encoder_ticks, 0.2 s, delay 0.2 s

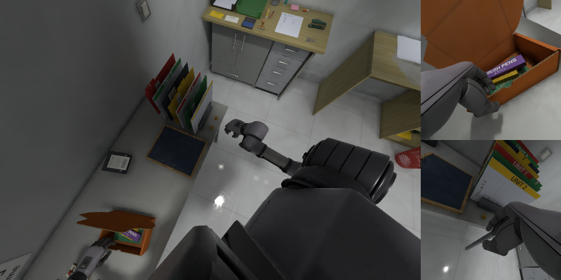R joints -33 19 125 8 -54 13, 308 -331 138, 0 0 -100, 100 0 0, 20, tips 15 29 124, 22 65 125, 5 64 125, -12 65 122, -32 66 110. L joints -4 48 73 88 -65 -83, 355 515 70, 0 0 -100, -56 83 0, 26, tips 15 -26 124, 22 -68 125, 5 -67 125, -13 -68 122, -33 -68 109. Torso joints 616. Base. Camera 196 -38 901, 22 -23 -95, -73 -69 0
1669,2265,3476,2136,1429,2201,20,15,29,124,22,65,125,5,64,125,-12,65,122,-32,66,110,1999,2589,2876,3054,1305,1103,26,15,-26,124,22,-68,125,5,-67,125,-13,-68,122,-33,-68,109,616,0,0,2048

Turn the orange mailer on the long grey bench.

1669,2266,3476,2137,1429,2202,20,15,29,125,22,65,125,5,64,125,-13,64,122,-32,66,110,2005,2581,2865,3046,1305,1096,22,15,-29,124,22,-64,125,5,-64,125,-13,-64,122,-32,-65,109,616,0,0,2048
